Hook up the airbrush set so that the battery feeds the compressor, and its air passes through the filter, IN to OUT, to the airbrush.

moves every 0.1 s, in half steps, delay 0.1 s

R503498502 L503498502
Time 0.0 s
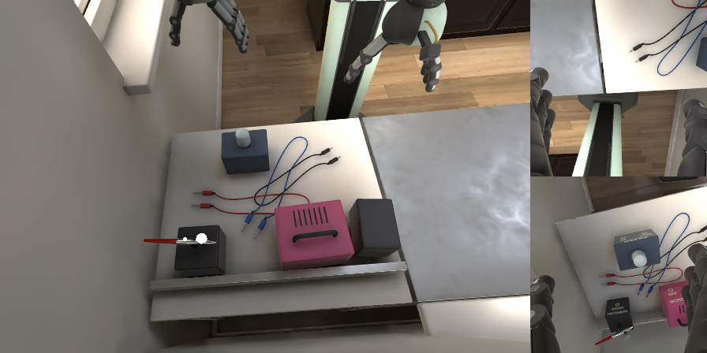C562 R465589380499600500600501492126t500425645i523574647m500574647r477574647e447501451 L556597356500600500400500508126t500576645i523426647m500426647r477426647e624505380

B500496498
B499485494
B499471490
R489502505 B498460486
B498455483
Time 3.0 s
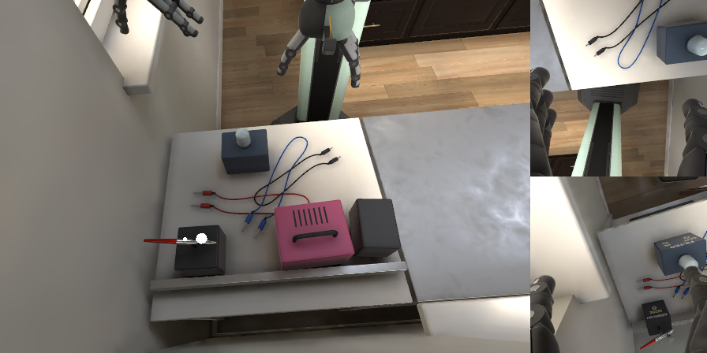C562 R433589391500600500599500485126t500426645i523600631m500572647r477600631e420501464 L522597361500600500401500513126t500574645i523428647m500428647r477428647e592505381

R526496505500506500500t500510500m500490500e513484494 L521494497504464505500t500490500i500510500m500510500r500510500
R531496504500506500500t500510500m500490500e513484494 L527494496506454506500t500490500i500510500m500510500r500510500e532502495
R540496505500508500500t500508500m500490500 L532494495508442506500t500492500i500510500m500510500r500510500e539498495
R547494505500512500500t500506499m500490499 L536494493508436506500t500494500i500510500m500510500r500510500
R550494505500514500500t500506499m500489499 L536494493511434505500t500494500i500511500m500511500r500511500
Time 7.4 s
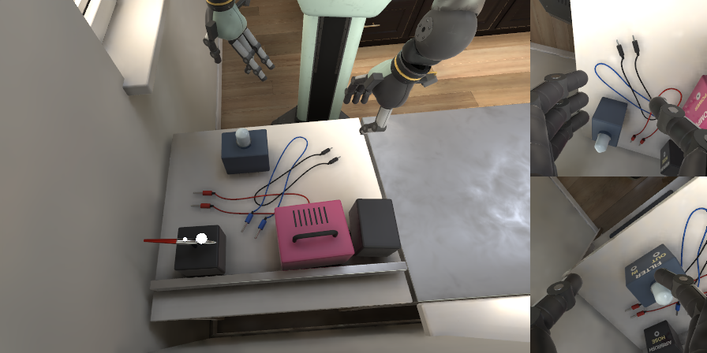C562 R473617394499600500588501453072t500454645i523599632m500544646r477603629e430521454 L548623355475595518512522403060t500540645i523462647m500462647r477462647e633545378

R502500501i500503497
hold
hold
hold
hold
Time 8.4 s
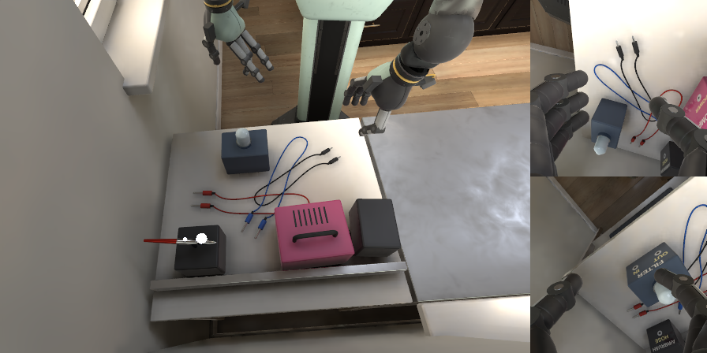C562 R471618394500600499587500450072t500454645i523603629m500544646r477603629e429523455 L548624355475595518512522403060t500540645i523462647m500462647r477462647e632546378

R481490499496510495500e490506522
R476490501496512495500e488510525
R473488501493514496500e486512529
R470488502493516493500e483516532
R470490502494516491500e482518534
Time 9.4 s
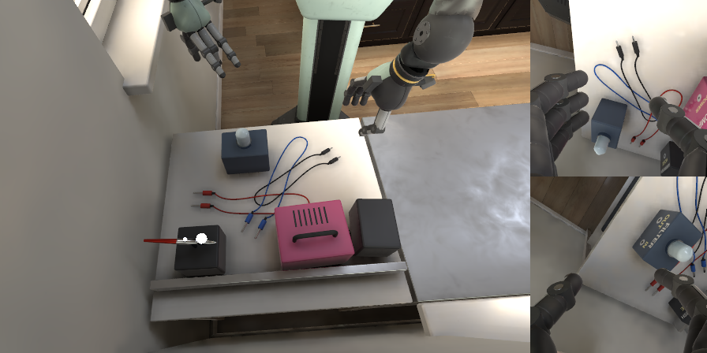C562 R455613393514598486567480429072t500454645i523603629m500544646r477603629e419533474 L548624355475595518512522403060t500540645i523462647m500462647r477462647e632546378

R475502505494516484500e476546532
R480506501492516483500e477552528
R484510499493514481500e476556525
R489512498494512479500e479558517
R496516495496510478500e478562512
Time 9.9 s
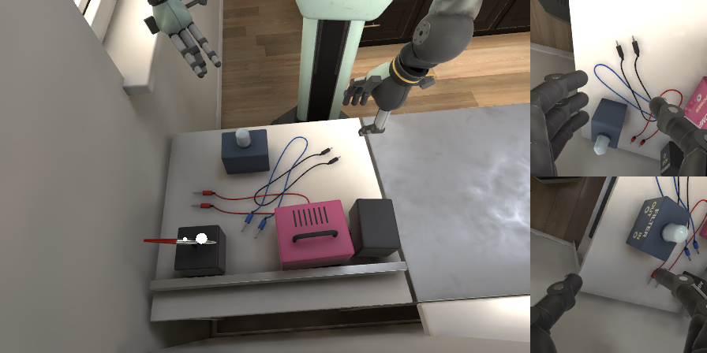C562 R449615393528593476551465421072t500454645i523603629m500544646r477603629e413548484 L548624355475595518512522403060t500540645i523462647m500462647r477462647e632546378

R506518492496508478500e479566503
R512520489497506479500e478570493
R520520484497504479500e481570485
R528520480497500479500e483570474
R534520477499498480500e485568466
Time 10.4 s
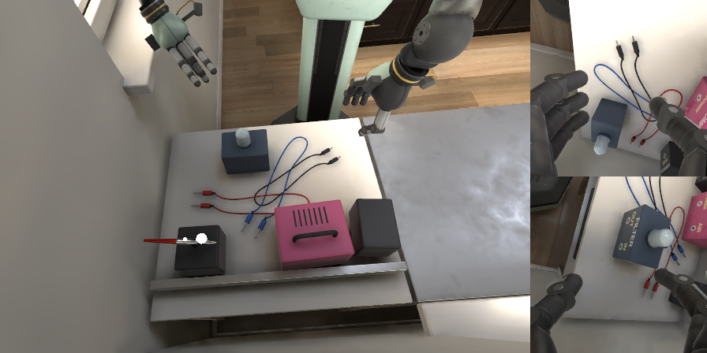C562 R451620389545584471537453420072t500454645i523603629m500544646r477603629e407566485 L548624355475595518512521403060t500540645i523462647m500462647r477462647e633546378

R544520474499494483500e487562455
R549516473500492486500
R554514473502490487500e493552442
R558510471501486488500e498542434 L503498502e496500499
R563508470501484491500e501532426 Le498502499
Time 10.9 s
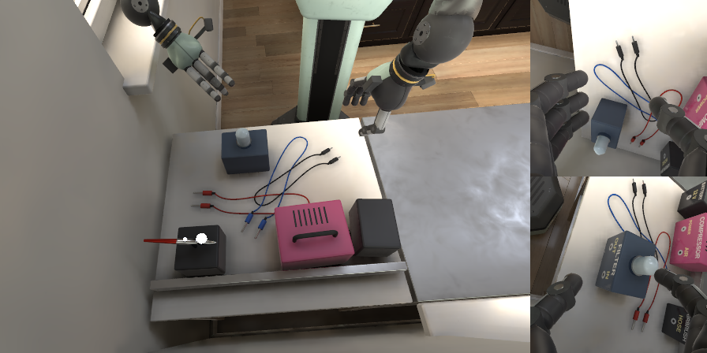C562 R464625382560576475534448422072t500454645i523603629m500544646r477603629e404581473 L548624355475595518512521403060t500540645i523462647m500462647r477462647e633546378

R566504470503482495500e507520418
R564504473503482499500e508508419
R560502478502484504500e512500424
R557502483503484507500e514490425
R553500482502482508500e518480426
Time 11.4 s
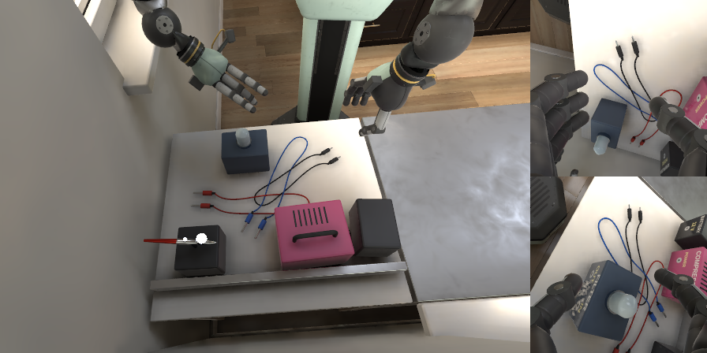C562 R480627374564575488545449427072t500454645i523603629m500544646r477603629e406585453 L548624354475595518512521403060t500540645i523462647m500462647r477462647e633546378

R547498483502484511500e521470430
R542498485502484516500e522462431
R533498486501486517500e529456438
R528498487501488520500e529452442
R519496489500490522500e532448449
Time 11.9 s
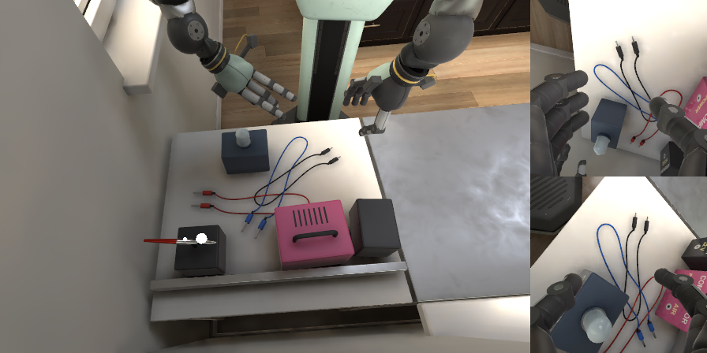C562 R491627370556583498562457434072t500454645i523603629m500544646r477603629e412577435 L548624355475595518512522403060t500540645i523462647m500462647r477462647e633546378

R511494488499490523500e532442456
R503492488498492525500e536438461
R496490488498494525500e537440467
R491490489498496525500e537438474
R485488490498498525500e535442480
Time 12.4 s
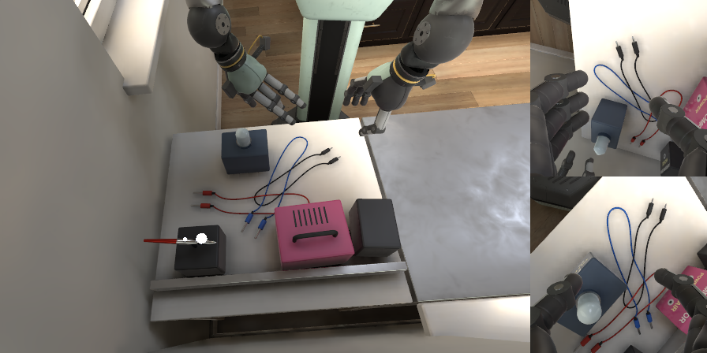C562 R492626366536593502575472440072t500454645i523603629m500544646r477603629e420561424 L548624355475595518512522403060t500540645i523462647m500462647r477462647e633546378

R481484489496498524500e536444483
R479484488496500524500e535446487
R476482489496502524500e534448492
R475480491496502521500e531456494
R475480491495502518500e528460497
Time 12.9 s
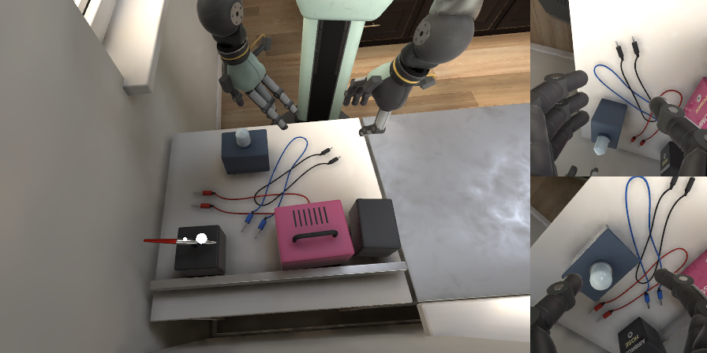C562 R486623362515599499580488441072t500454645i523603629m500544646r477603629e429546421 L548624355475595518512522403060t500540645i523462647m500462647r477462647e633546378

R476480493496502517500e527462499
R477480494497504515500e526466501
R479482496497504515500e524472499
R483484496497502512500e520478499
R486486496496502509500e514482500
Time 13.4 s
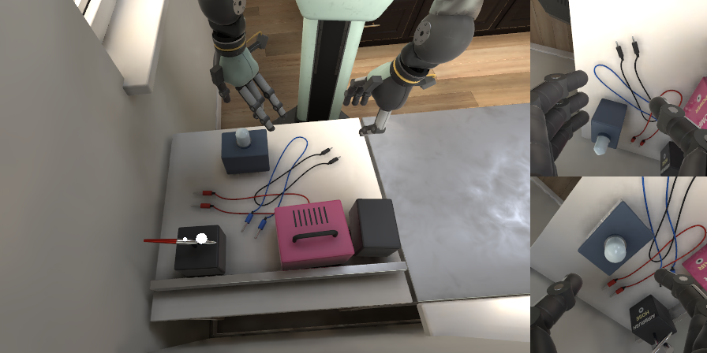C562 R479618360500600496579497439072t500454645i523603629m500544646r477603629e435536422 L548624355475595518512522403060t500540645i523462647m500462647r477462647e633546378

R489490498498502506500e513486499
R494492501499500504500
hold
R501498503
hold
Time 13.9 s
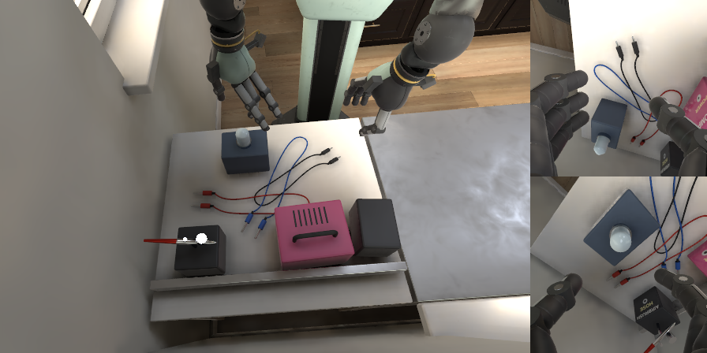C562 R477616359496600495579500439072t500454645i523603629m500544646r477603629e438532423 L548624355475595518512522403060t500540645i523462647m500462647r477462647e633546378

hold
R495508497500506500500e508496496 L486500503503490499500
R488520492500512500500e511494495 L471502504508478498500
R480532487500518500500e506506487 L452504504514464497500
R476540482499524502500 L438506502518454498500
R472548477499528502500 L428508503523448498500
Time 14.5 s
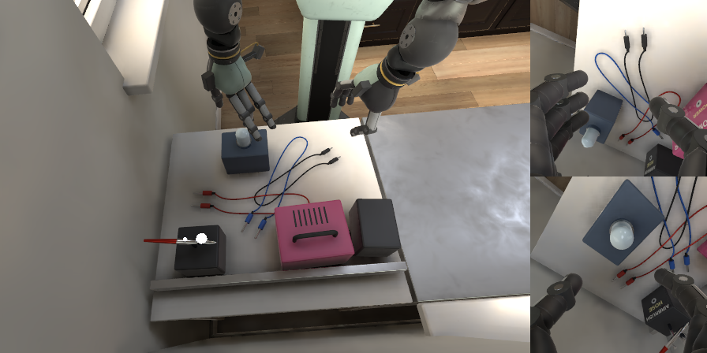C562 R473622357495600496572500431072t500454645i523603629m500544646r477603629e439532422 L540625355472594520532528410060t500540645i523462647m500462647r477462647e628548376

R469552474500530500500 L423508504527444496500
R466556475500532500500 L423508504527444496500
R465560474499534502500 L425506505527446496500
R466560472499534502500 L427506504527448496500
R468560472500534500500 L430506504528450494500
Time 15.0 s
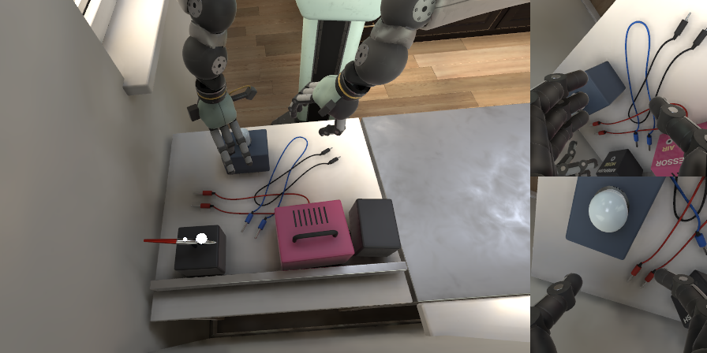C562 R464638349493600498547502412072t500454645i523603629m500544646r477603629e438542415 L518627355464589527572545447060t500540645i523462647m500462647r477462647e614557370

R467560473500534500500 L433508506526452493500
R466560472499534502500 L432506505526454493500
R468558472499534502500 L433506503529454493500
R470556473498532499500 L433506503529454493500
R472550477498528499500 L432506505529454493500
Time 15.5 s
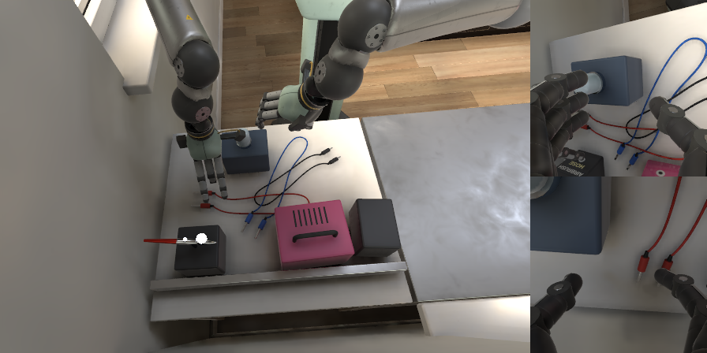C562 R454655341493600502516503401072t500454645i523603629m500544646r477603629e439553407 L499629356457584532589546497060t500540645i523462647m500462647r477462647e598566368

R475544481499526502500 L432506505532454492500
R481534482499520502500 L435506504532456492500
R487526487500514500500 L440506503530462491500
R495512497500508500500 L453504505523470494500
R499502502 L468502505517478497500
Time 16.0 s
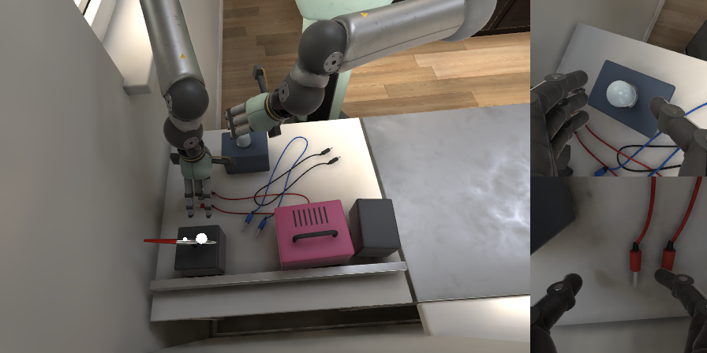C562 R448666336494600504497503400072t500454645i523603629m500544646r477603629e441563401 L480631356450578538584532544060t500540645i523462647m500462647r477462647e581573371

L486500503508488498500
R503496502499500502500 L498498503
hold
hold
R501506506500502500500 L502508504
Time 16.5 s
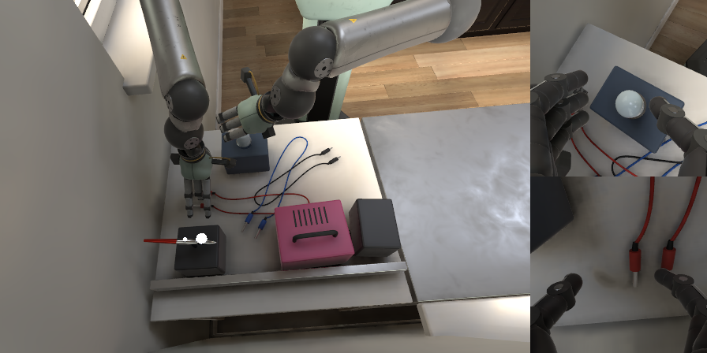C562 R448666336493600503496503400072t500454645i523603629m500544646r477603629e441563401 L477631357449577538581528552060t500540645i523462647m500462647r477462647e576575372

R502516508 L501520506e499508497
R503524509 L501528506
R504524508 L501528506
R504524505 L501530506
R503520502e503526492 L504530505
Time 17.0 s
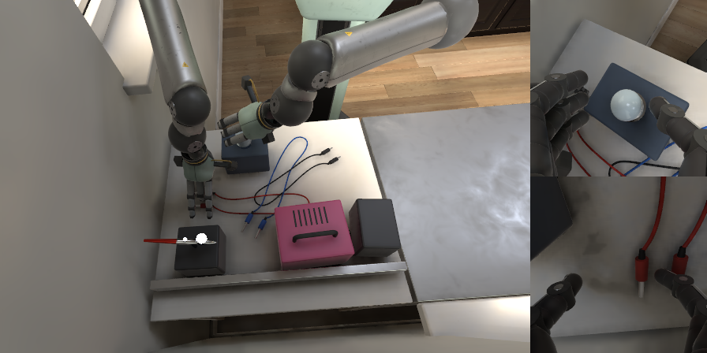C562 R448672337493600503495503400072t500454645i523603629m500544646r477603629e440566401 L476638357449577538581528552060t500540645i523462647m500462647r477462647e577578372

R502514501 L505528503
R502510501 L503528502
R501508498 L502526501
R501506496m500502501 L502524501
R501506491 L502514501
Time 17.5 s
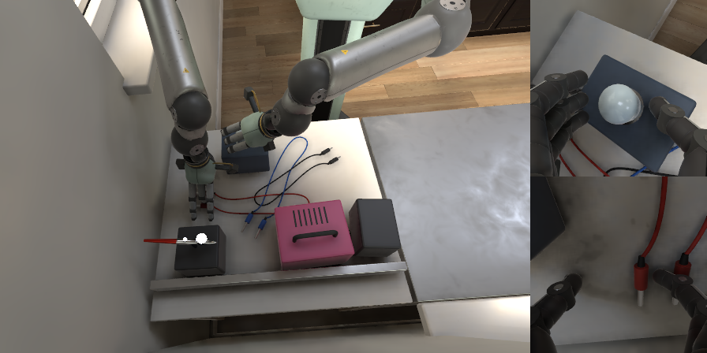C562 R448674337493600502495502400070t500454645i523603629m500541645r477603629e440569401 L477646358449577538581529552060t500540645i523462647m500462647r477462647e577582372

R500506486m500505502
R501506481m500507502
R501506481m500509502
R501506484m500511501
R501506488m500512501
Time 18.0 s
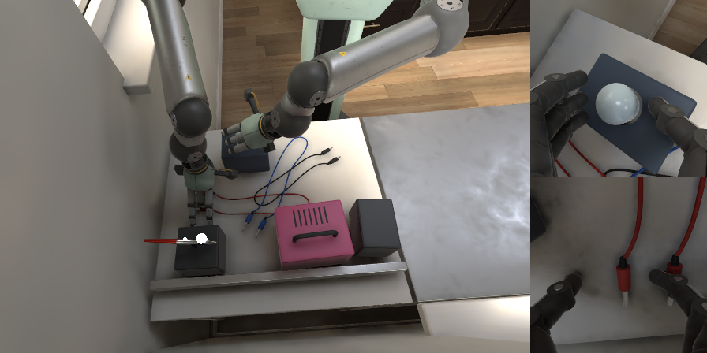C562 R448674333493600502495502400066t500454645i523603629m500538646r477603629e444570398 L477647358449577538581528552059t500539645i523462647m500462647r477462647e576583372

R500502493501500503500m500513501
R501500498500498507500m500513501
R502494501497492515500m500511501 Lt500501501
R502490504494488523500
R502486504491488525500m500499500
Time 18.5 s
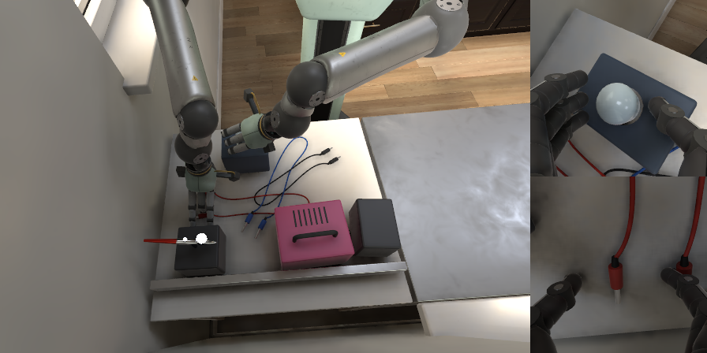C562 R448674331485599499499499400080t500454645i523603629m500551647r477603629e445570397 L477647358449577539581527552060t500540645i523462647m500462647r477462647e576583372

R504488505492490523500m500493499
R502492504496494514500m500492499
hold
R500498500
hold
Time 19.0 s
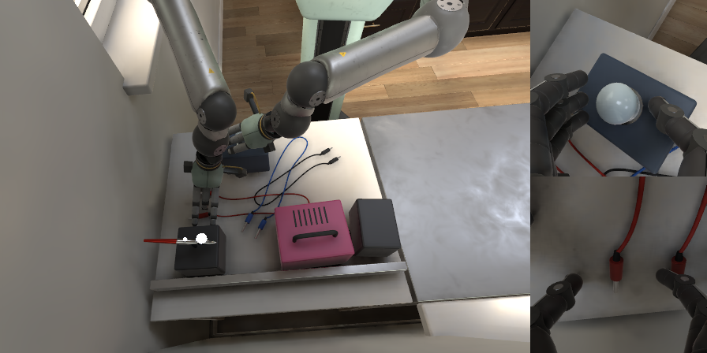C562 R448672331473596493505495400073t500454645i523603629m500545646r477603629e446567397 L477646358449577539581527552060t500539645i523462647m500462647r477462647e576583372

Rt500498500m500498498
Rt500502498m500494493
Rt500506493m500492489
Rt500509489m500491487
Rt500510486m500491491
Rt500510489m500490495
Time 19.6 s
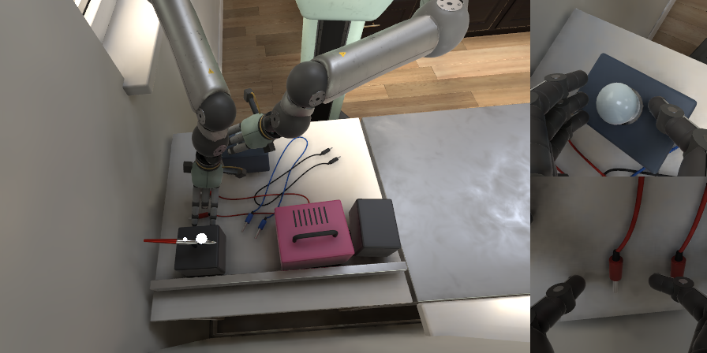C562 R448672331473596494505495400057t500460640i523603629m500534636r477603629e446567397 L477646358449577539581527552060t500539645i523462647m500462647r477462647e576583372

Rt500508493m500490498 Lt500501500
Rm500494499
Rt500503500m500495500
Rt500503501
Rt500504501
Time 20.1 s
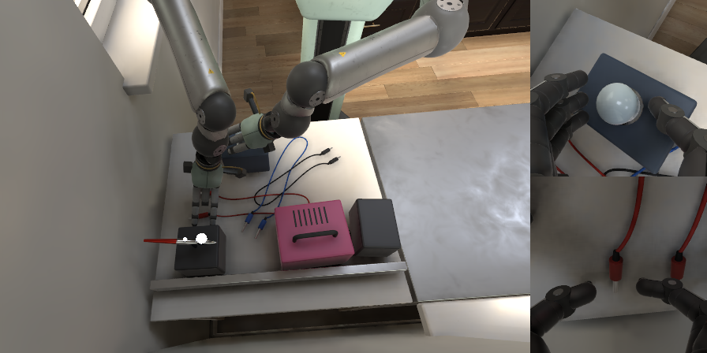C562 R448672331473596494505495400034t500471628i523603629m500523630r477603629e446567397 L477646358449577539581527552060t500540645i523462647m500462647r477462647e576583372

Rt500505501
Rt500505500i500499501m500498499r500499501
Rt500506499i500496504m500494497r500497503
Rt500502500i500501500m500501500r500500499
Ri500501499m500502501r500501499
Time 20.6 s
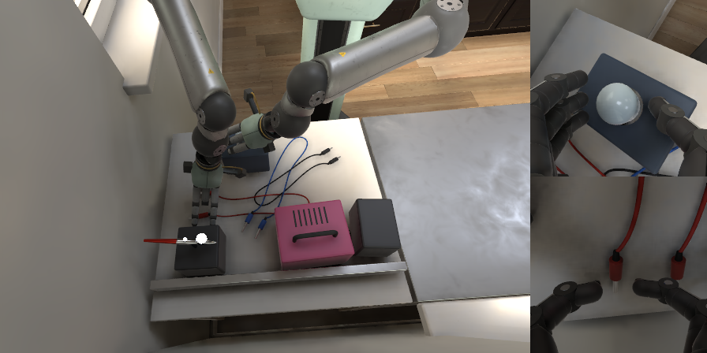C562 R448672331473596494505495400024t500477628i523602630m500519630r477602630e446567397 L477646358449577539581528552060t500540645i523462647m500462647r477462647e576583372

Rt500499501
R502504501r500503497
R501508503i500503497
R499510502i500503497
R499510502r500503497
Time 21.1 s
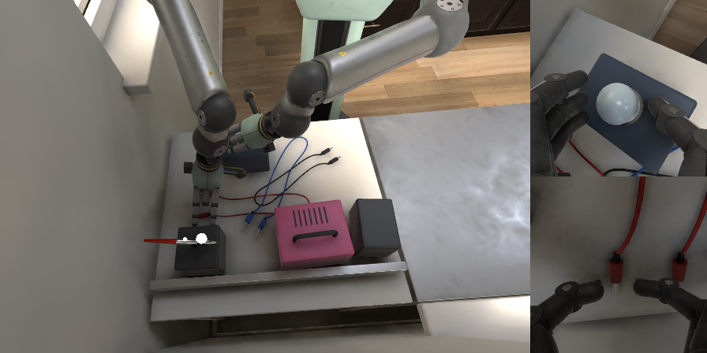C562 R448673331473596494505495400026t500477629i523600631m500521631r477601631e446567397 L477646358449577539581528552060t500540645i523462647m500462647r477462647e576583372

R502510501 Lt500501501
R502508501
R502508501
R502510501
R502510501
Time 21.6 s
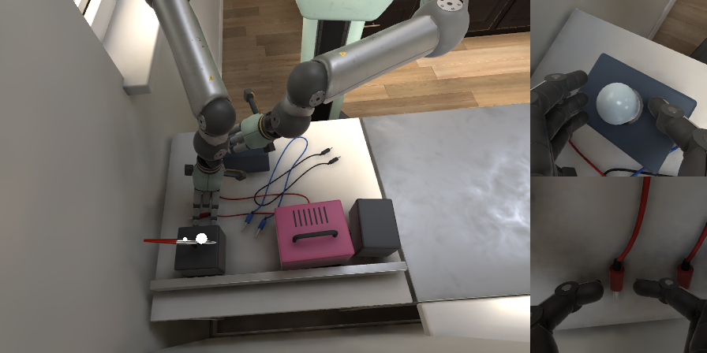C562 R447676331473596494505495400026t500477629i523600631m500521631r477600631e446569396 L477646358449577539581528552060t500540645i523462647m500462647r477462647e576583372

R502508501
R502506501
R502504501e498516499 Lt500502500
R502498501i500502498e505504496 L502498501500500500500
R499498502i500503497
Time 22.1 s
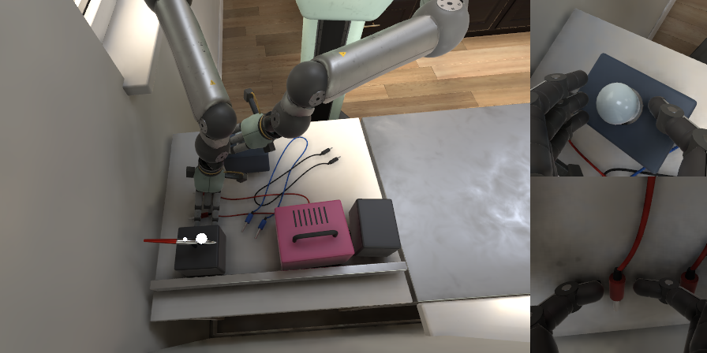C562 R448678331473596493505495400026t500477629i523600631m500521631r477600631e446572396 L477646358449577539581528552060t500540645i523462647m500462647r477462647e576583372

R501498503 Lt500501500
hold
Ri500504496
hold
hold
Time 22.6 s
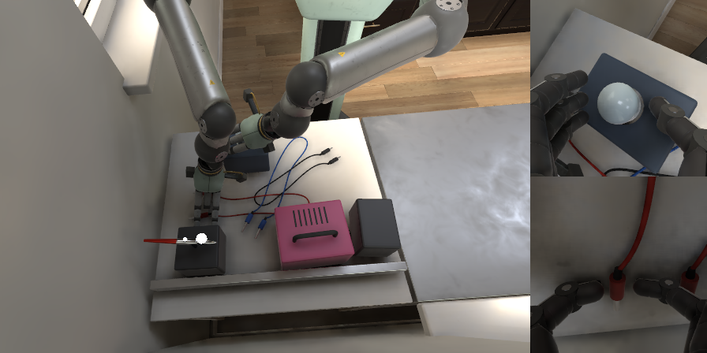C562 R447678331473596494505495400026t500477629i523601631m500521631r477600631e446571396 L477646357449577539581527552060t500540645i523462647m500462647r477462647e575583372

R503498502i500503497 Lt500499500
R507498504500498500500i500502498
R508498503
Ri500503497
R503498502
Ri500504496
Rt500501500i500502498m500499500r500502498 Lt500499500i500501500m500501500r500501500
